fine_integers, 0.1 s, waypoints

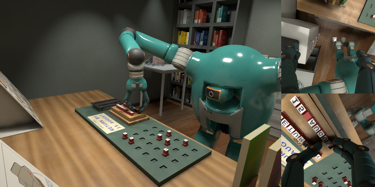R 392 -284 67, -7 2 -100, -72 69 6, 25, tips 0 -22 146, 12 20 147, -12 19 146. L 329 277 321, 0 -1 -100, -1 -100 1, 126, tips 0 75 145, 12 -74 147, -12 -74 147. Base. Camera 1002 219 376, -75 -60 -29, -63 77 4
39171,-28405,6674,12141,-28360,-687,2501,0,-2240,14584,1151,2049,14686,-1152,1892,14604,32887,27710,32143,31325,-149,0,12610,0,7514,14545,1151,-7405,14655,-1152,-7405,14655,0,0,0

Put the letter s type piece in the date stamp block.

39250,-27826,8374,12186,-28339,-725,2596,0,-2140,14584,1151,2047,14609,-1152,1980,14602,32880,27698,32108,31413,-6,10,12610,0,7515,14544,1151,-7405,14655,-1152,-7405,14655,-7,-27,-2
